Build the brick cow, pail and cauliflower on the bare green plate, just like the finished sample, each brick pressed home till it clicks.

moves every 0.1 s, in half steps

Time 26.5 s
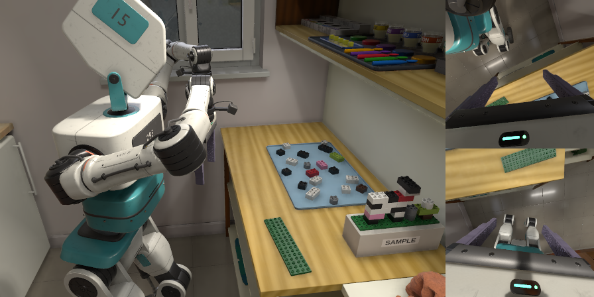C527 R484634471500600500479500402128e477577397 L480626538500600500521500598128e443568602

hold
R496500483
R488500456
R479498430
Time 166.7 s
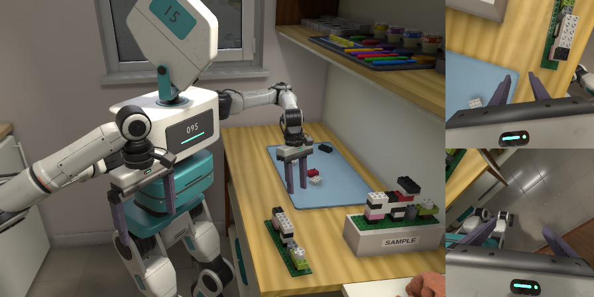C527 R453633406500600500436500423128e390597380 L564674505510598484415500448050e557610591

L519514629507482504500
L519514629508484506500
L519514629508484506500e411474569
L519514629508482506500
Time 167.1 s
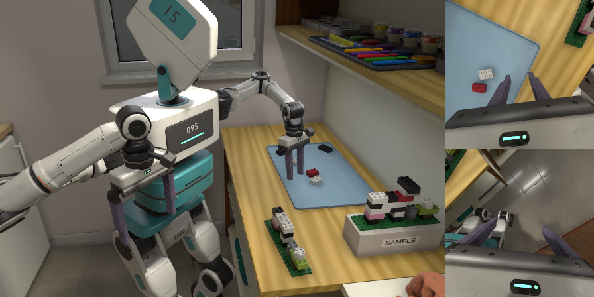C527 R453633406500600500436500423128e390597380 L568677534507599491422500437050e536603610

L519514627507482504500
L519514627508482506500
L521514627508482506500e434484526
L519514627508484506500e443488519
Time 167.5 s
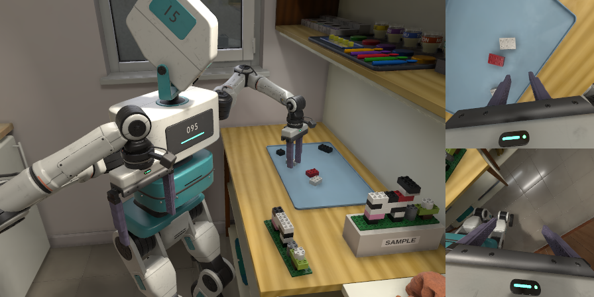C527 R453633406500600500436500423128e390597380 L573680562504600496432499427050e519598618

L517512620507486504500e457488511
L516514608507486504500e471492508
L512522577505490503500
L508528547502496501500
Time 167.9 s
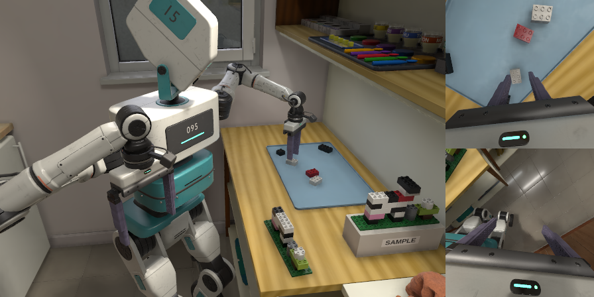C527 R453633406500600500436500423128e390597380 L576684585500600500440500420050e512596620

L504518522
hold
hold
L499500498
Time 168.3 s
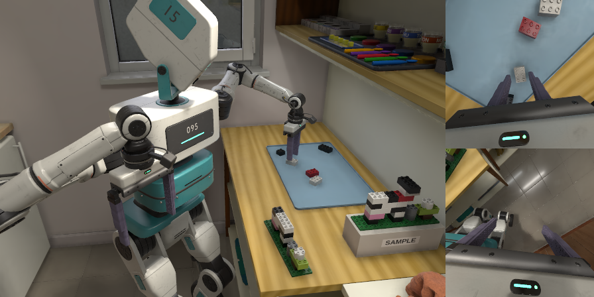C527 R453633406500600500436500423128e390597380 L576686588500600500440500420050e512596620

hold
hold
L501518498
L501534498
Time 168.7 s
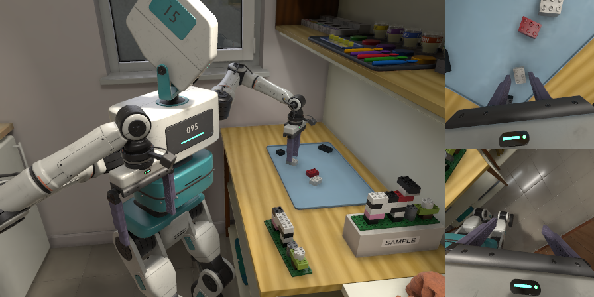C527 R453633406500600500436500423128e390597380 L576689588500600500440500420050e513596620

L502530499
L501518502
L500508500
hold
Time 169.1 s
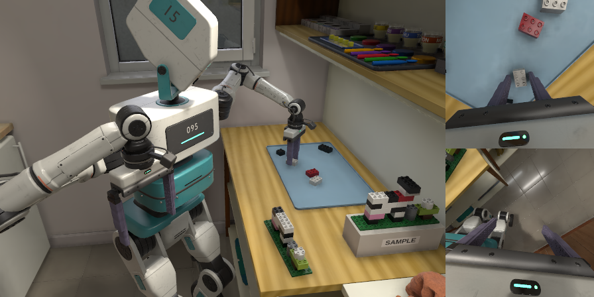C527 R453633406500600500436500423128e390597380 L577693588500600500440500420050e514597620

hold
L500502500500500500470
hold
hold
hold
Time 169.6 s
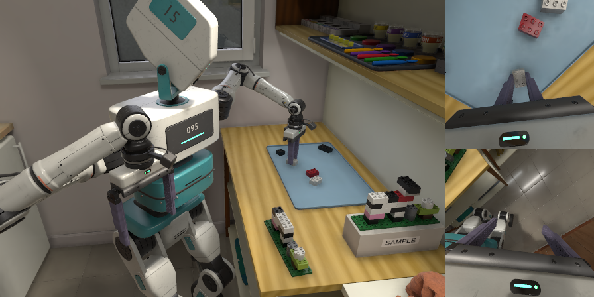C527 R453633406500600500436500423128e390597380 L577693588500600500440500420031e514597620

hold
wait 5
L489492468
L480482433500502500500
L473476404500510500500e521508494
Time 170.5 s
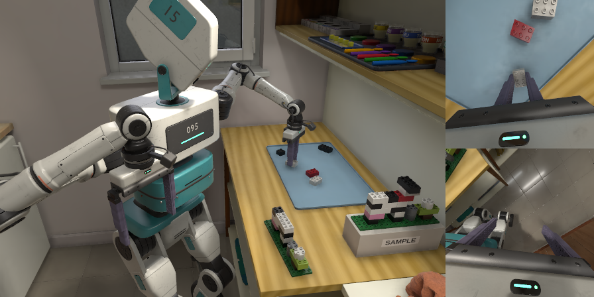C527 R453633406500600500436500423128e390597380 L574691581500600500439501420030e516596619

L466472387500516500500e536516488
L465468381501520502500e550516485
L467468381499524502500e562520477
L466470379498524501500
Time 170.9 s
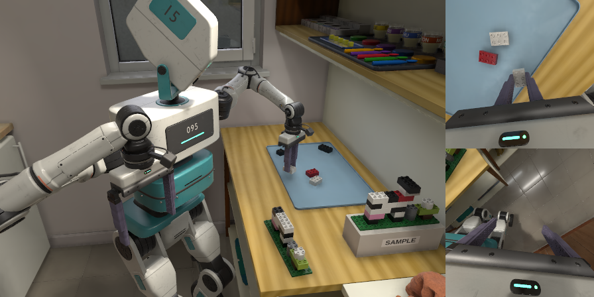C527 R453633406500600500436500423128e390597380 L567684555500600501428501431030e526600616

L464470379498522501500
L464468379499524502500
L466468379499524502500
L467470381498522501500
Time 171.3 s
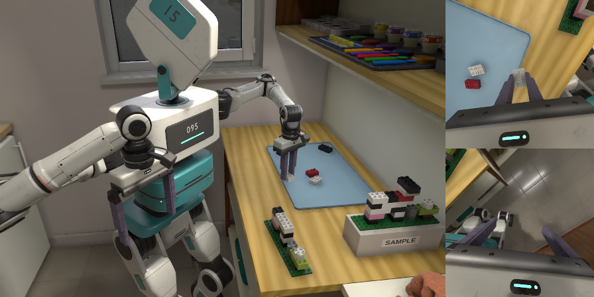C527 R453633406500600500436500423128e390597380 L559677528500600501417500445030e547606602

L465470381500524500500
L464468379500524500500e585516374
L466468379498524501500e569504368
L464470379498524501500
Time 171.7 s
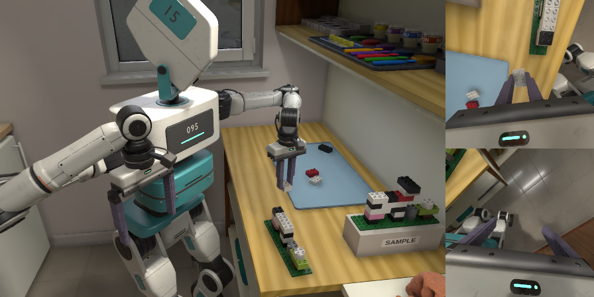C527 R453633406500600500436500423128e390597380 L551670501501600501408501461030e566610574

L465472381499522502500
L466476387498522501500
L470486400498520501500
L482516439498512501500
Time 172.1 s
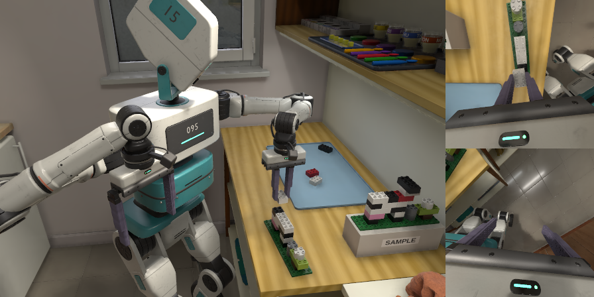C527 R453633406500600500436500423128e390597380 L544665476500600501403500477030e571610545

L494538477498506501500
L499530496
hold
hold
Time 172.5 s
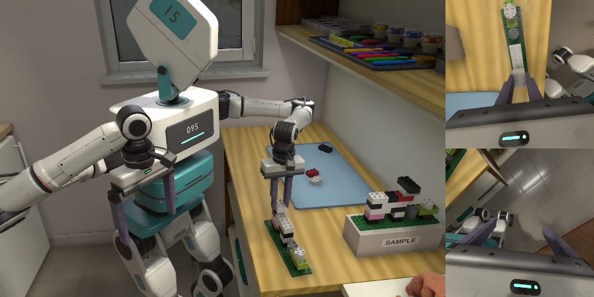C527 R453633406500600500436500423128e390597380 L543670473500600500402500479030e571612542

hold
L500506500
L500510500
hold
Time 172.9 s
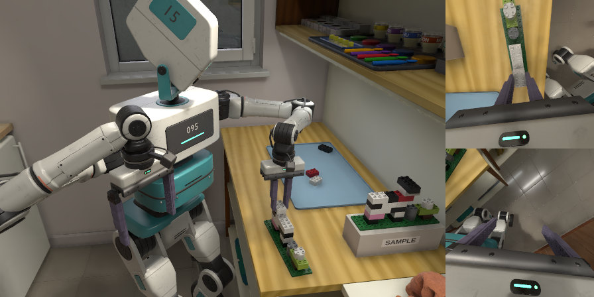C527 R453633406500600500436500423128e390597380 L543671473500600500402500479030e571613542

hold
L502500499
hold
hold
L502504499
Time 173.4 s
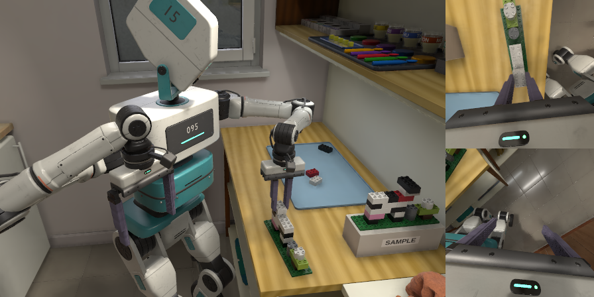C527 R453633406500600500436500423128e390597380 L543671473500600500402500479030e571613542

L502510499
L500524500
L498538501502500501500
L499542502
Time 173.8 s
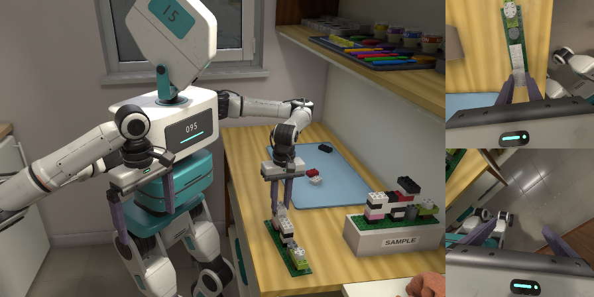C527 R453633407500600500436500423128e390597380 L543672473500600500402500479030e571614542

hold
hold
hold
L499522502
L498504501500500500500
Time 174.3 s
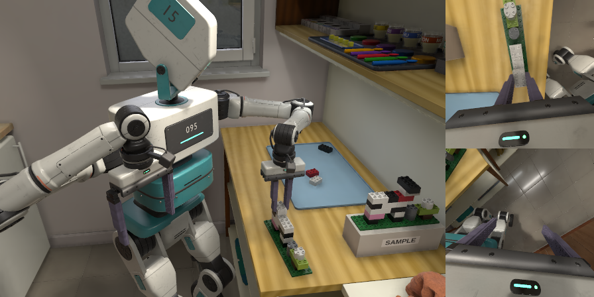C527 R453633407500600500436500423128e390597380 L543672473500600500402500479030e571614542

L498498501
L498496501
L500496500
hold
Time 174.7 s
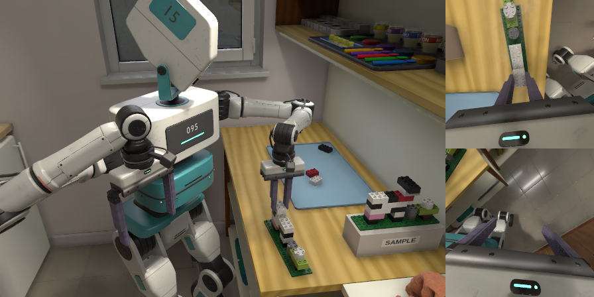C527 R453633406500600500436500423128e390597380 L543671473500600500402500479030e571613542

hold
L500504500
L500510500
L500524500502500499500
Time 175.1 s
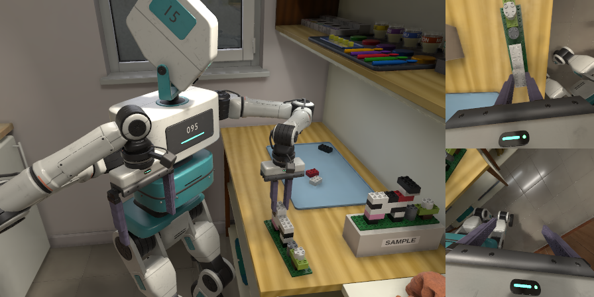C527 R453633406500600500436500423128e390597380 L543672473500600500402500479030e571614542

L500536500502500501500
L501534502
hold
hold
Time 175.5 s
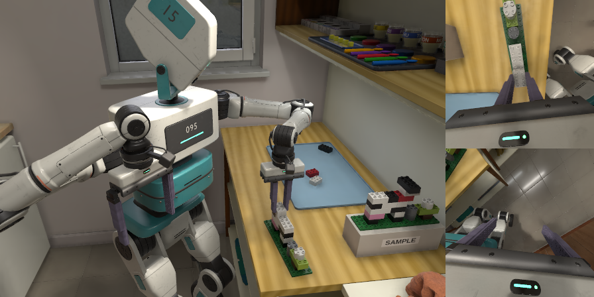C527 R453633407500600500436500423128e390597380 L543673473500600501402500479030e571614542

hold
L501518502501500502500
L501506502500500500520
L500502500
hold
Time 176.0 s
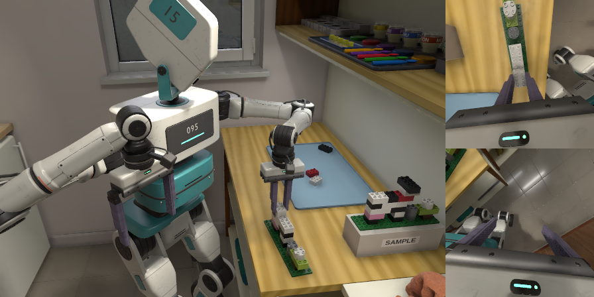C527 R453633406500600500436500423128e390597380 L543673473500600501402500479030e571614542

hold
hold
hold
hold
hold
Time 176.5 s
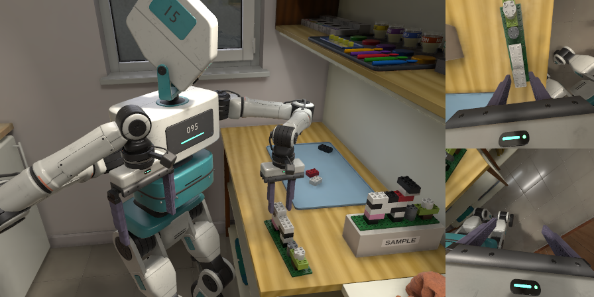C527 R453633406500600500436500423128e390597380 L543673473500600501402500479050e571614542

L501468504e503478505
L502440516500498500500
L509456558500496500500
L518490601500494500500
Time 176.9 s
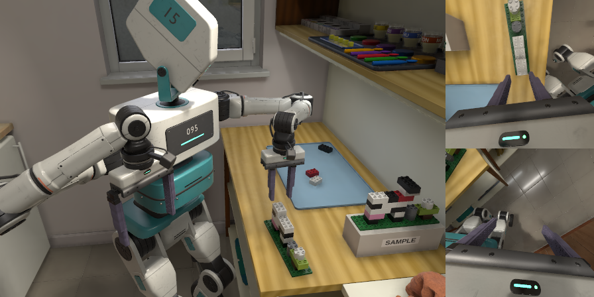C527 R453633406500600500436500423128e391598380 L545665482500600500403501477050e571610548

L521510621501492502500
L521518621501490502500
L519520621502490499500
L520518623502492499500e429486641
